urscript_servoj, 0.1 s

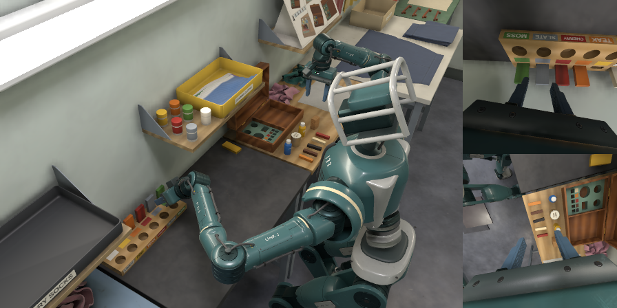R joints 135 69 -94 117 -57 116 -35, 311 -304 1082, 0 -1 -100, 100 -1 0, 58. L joints 87 63 -87 107 54 -60 43, 584 302 909, 71 0 -71, 13 98 13, 44. Torso joints 285. Base. Camera -134 1045 1958, 40 -65 -65, -85 -52 0
servoj([2.3530, 1.2011, -1.6407, 2.0336, -0.9913, 2.0171, -0.6092]) # right
rq_move(120) # right
servoj([1.5202, 1.1023, -1.5204, 1.8721, 0.9487, -1.0495, 0.7453]) # left
rq_move(153) # left
set_torso([0.285])
set_base([0.000, 0.000, 0.0000])

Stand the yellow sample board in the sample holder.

servoj([1.5369, 1.1071, -1.5361, 1.9307, 0.9293, -1.0777, 0.6371]) # left
